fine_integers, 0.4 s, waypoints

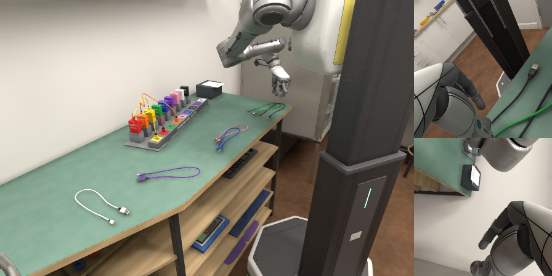R 672 -282 1076, 75 -18 -64, 23 97 0, 11, tips 15 31 134, 17 70 135, 7 47 80, -11 43 71. L 484 -83 890, -2 0 -100, 98 19 -1, 5, tips 17 -35 122, 19 -66 124, 7 -47 80, -11 -44 72. Base. Camera -636 680 1373, 84 -27 -48, -33 -94 -4
67226,-28230,107617,2671,22560,-1240,1077,1539,3147,13448,1666,6966,13534,701,4722,7997,-1050,4319,7080,48427,-8288,89017,-19898,-24162,154,534,1715,-3513,12200,1882,-6645,12359,669,-4690,8033,-1085,-4351,7154,0,0,0

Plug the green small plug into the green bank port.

67224,-28221,107627,2662,22550,-1247,1051,1550,3161,13447,1625,6988,13533,696,4729,8014,-1052,4318,7089,48674,-7331,82254,-19610,-24486,54,564,1695,-3495,12207,1874,-6658,12364,665,-4692,8043,-1087,-4350,7163,-5,9,-5
